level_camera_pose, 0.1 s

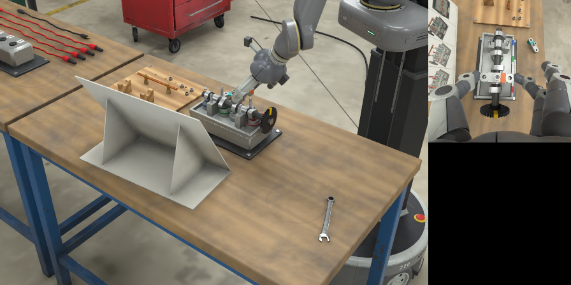R 91 832 1421, -43 82 38, 62 -4 78, 69, tips 0 -52 176, 30 94 177, 0 39 178, -30 94 176. Base. Camera 1803, -1 58 81, 100 1 0
R523708605457582538562496578069t500500500i500500500m500500500r500500500 B500500500

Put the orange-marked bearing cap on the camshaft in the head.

R523709605457582538562496578054t500516498m500479495
